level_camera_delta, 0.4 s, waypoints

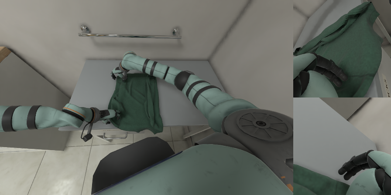R -160 512 443, 0 100 0, -93 0 37, 54, tips 13 6 104, 18 73 105, 4 73 105. L -149 511 163, 0 100 0, -82 0 -57, 36, tips 13 -15 104, 18 -63 105, 3 -64 105. Base. Head -22 52. Camera 733, 4 86 51, 100 -5 0

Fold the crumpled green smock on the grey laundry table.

R500516500500500500501t500500500i500499500m500500500 L500517500500500500501t500500500i500501500m500500500 B500500500 E501500
